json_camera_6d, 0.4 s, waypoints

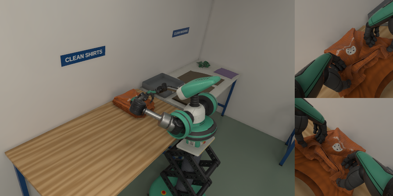R 5 26 2046, -28 85 44, -87 -42 26, 40, tips 15 17 125, 21 73 126, 4 71 125, -12 72 122, -28 70 109. L -97 72 1946, -8 75 65, 57 57 -59, 37, tips 15 -19 124, 21 -71 126, 4 -71 125, -12 -72 122, -27 -73 109. Base. Camera 1964, 11 -85 -51
{"right": {"position": [0.005, 0.026, 2.046], "rotation": [-0.404, 0.311, -0.860, -0.871, -0.419, 0.258], "gripper": 0.040, "thumb": [0.015, 0.017, 0.125], "index": [0.021, 0.073, 0.126], "middle": [0.004, 0.071, 0.125], "ring": [-0.012, 0.072, 0.122], "little": [-0.028, 0.070, 0.109]}, "left": {"position": [-0.097, 0.072, 1.946], "rotation": [0.815, -0.331, 0.476, 0.575, 0.567, -0.590], "gripper": 0.037, "thumb": [0.015, -0.019, 0.124], "index": [0.021, -0.071, 0.126], "middle": [0.004, -0.071, 0.125], "ring": [-0.012, -0.072, 0.122], "little": [-0.027, -0.073, 0.109]}, "base": [0.000, 0.000, 0.000]}

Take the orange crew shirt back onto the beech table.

{"right": {"position": [0.005, 0.026, 2.046], "rotation": [-0.404, 0.311, -0.860, -0.871, -0.419, 0.258], "gripper": 0.023, "thumb": [0.015, 0.026, 0.125], "index": [0.021, 0.063, 0.126], "middle": [0.004, 0.063, 0.125], "ring": [-0.012, 0.062, 0.122], "little": [-0.028, 0.061, 0.109]}, "left": {"position": [-0.097, 0.072, 1.946], "rotation": [0.815, -0.331, 0.476, 0.575, 0.567, -0.590], "gripper": 0.023, "thumb": [0.015, -0.026, 0.124], "index": [0.021, -0.062, 0.126], "middle": [0.004, -0.063, 0.125], "ring": [-0.012, -0.062, 0.122], "little": [-0.028, -0.065, 0.109]}, "base": [0.000, 0.000, 0.000]}
